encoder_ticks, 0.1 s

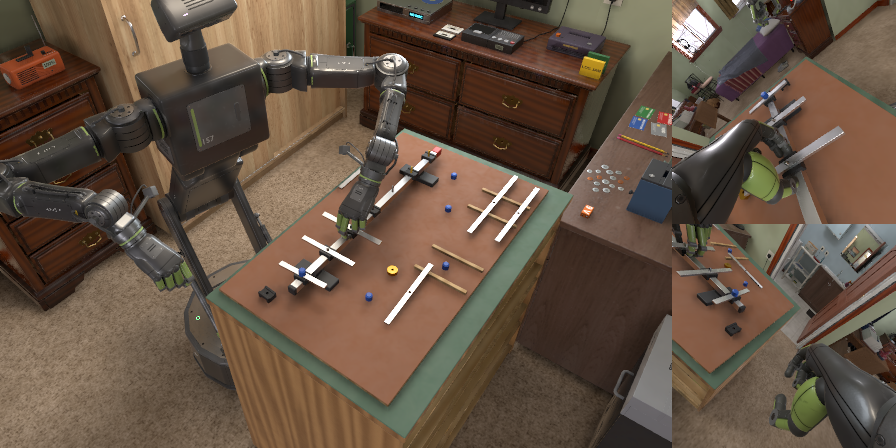R joints 88 88 -85 126 82 -56 16, 401 -311 1013, 0 0 -100, 90 43 0, 15, tips 18 26 107, 17 68 107, 6 43 74, -10 40 66, -21 39 60. L joints 87 56 -99 105 106 -46 -35, 449 156 930, 1 0 -100, -26 96 0, 35, tips 15 -21 124, 24 -70 125, 6 -72 125, -10 -40 66, -21 -39 60. Torso joints 436. Base. Camera 1236 -466 1926, -58 42 -70, 61 79 -3
3047,3046,1082,3484,2985,1405,2229,15,18,26,107,17,68,107,6,43,74,-10,40,66,-21,39,60,3038,2680,920,3243,3248,1521,1655,35,15,-21,124,24,-70,125,6,-72,125,-10,-40,66,-21,-39,60,436,0,0,2048

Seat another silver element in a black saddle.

3047,3043,1082,3480,2986,1404,2229,15,17,25,107,17,68,107,6,43,74,-10,40,65,-21,39,60,3023,2669,914,3232,3240,1532,1653,35,15,-22,124,24,-72,126,6,-72,125,-10,-40,65,-21,-39,59,436,0,0,2048
